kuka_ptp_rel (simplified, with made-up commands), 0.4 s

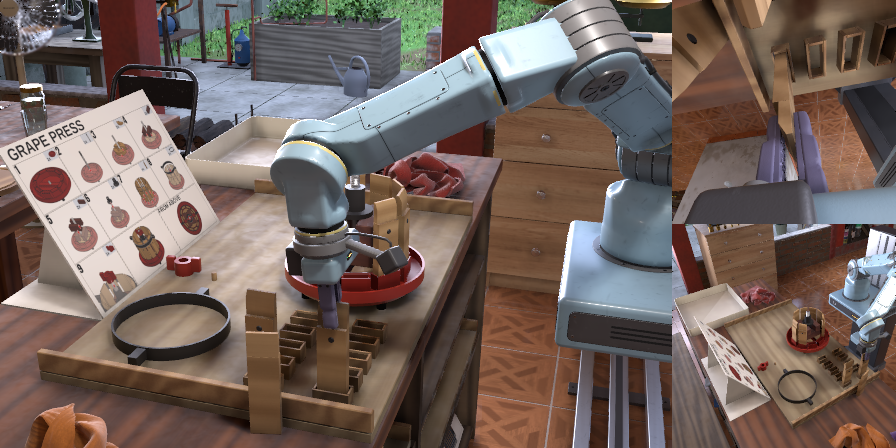R joints -74 58 -50 80 25 82 -7, 442 454 140, -11 0 -99, 0 -100 0, 8. Torso joints 582. Base. Camera 167 1302 621, 28 -88 -37, -95 -30 0

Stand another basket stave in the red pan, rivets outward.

PTP_REL {A1 -0.04, A2 -0.48, A3 -0.10, A4 -0.15, A5 -0.61, A6 0.54, A7 0.08}
GRIP(0.0)
